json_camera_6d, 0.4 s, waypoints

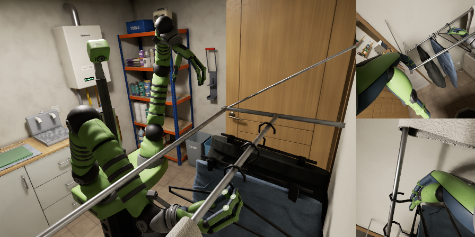R 134 181 513, 82 -56 12, 34 32 -88, 6, tips 15 29 146, 23 53 143, 6 48 143. L 36 -160 885, 8 93 37, -80 -17 58, 118, tips 15 27 141, 23 -110 144, 6 -110 144. Camera 1723, -8 -93 -37
{"right": {"position": [0.134, 0.181, 0.513], "rotation": [-0.458, -0.763, -0.456, 0.344, 0.320, -0.883], "gripper": 0.006, "thumb": [0.015, 0.029, 0.146], "index": [0.023, 0.053, 0.143], "middle": [0.006, 0.048, 0.143]}, "left": {"position": [0.036, -0.160, 0.885], "rotation": [-0.601, 0.340, -0.723, -0.795, -0.166, 0.583], "gripper": 0.118, "thumb": [0.015, 0.027, 0.141], "index": [0.023, -0.110, 0.144], "middle": [0.006, -0.110, 0.144]}}

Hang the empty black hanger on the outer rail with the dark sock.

{"right": {"position": [0.132, 0.167, 0.508], "rotation": [-0.459, -0.763, -0.455, 0.345, 0.320, -0.883], "gripper": 0.000, "thumb": [0.015, 0.033, 0.146], "index": [0.022, 0.050, 0.143], "middle": [0.006, 0.046, 0.142]}, "left": {"position": [0.035, -0.160, 0.885], "rotation": [-0.601, 0.340, -0.723, -0.795, -0.165, 0.584], "gripper": 0.118, "thumb": [0.015, 0.027, 0.141], "index": [0.023, -0.110, 0.144], "middle": [0.006, -0.110, 0.144]}}
